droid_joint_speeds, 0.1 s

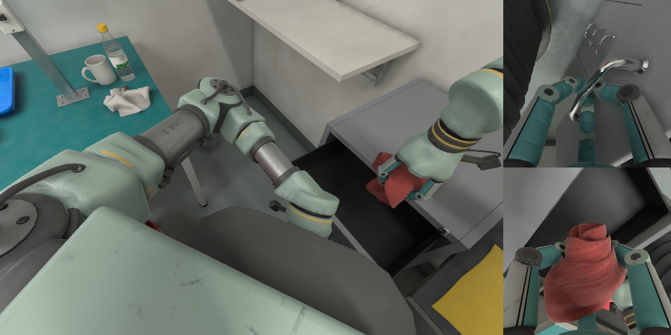R joints 90 40 -86 118 -127 114 60, 435 -163 924, 1 0 -100, -94 34 -1, 20, tips 0 -23 147, 14 9 147, -13 7 146. L joints 74 9 -109 126 -161 98 118, 330 -38 756, 22 -15 -96, 89 44 14, 0, tips 0 6 146, 5 -3 145, -5 -2 145. Torso joints 319. Base. Camera 92 28 1342, 51 23 -83, 41 -91 0

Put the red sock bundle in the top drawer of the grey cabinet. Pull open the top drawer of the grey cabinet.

[-0.41, -0.03, -0.18, 0.00, -0.34, -0.31, 0.13, 0.88, 0.000, 0.000, 0.000, 0.000, 0.000, 0.000, 0.000, 0.000, 0.000, 0.00, 0.00, 0.00, 0.00, 0.00, 0.00, 0.00, 0.73, 0.000, 0.000, 0.000, 0.000, 0.000, 0.000, 0.000, 0.000, 0.000, 0.000, 0.000, 0.000, 0.00]
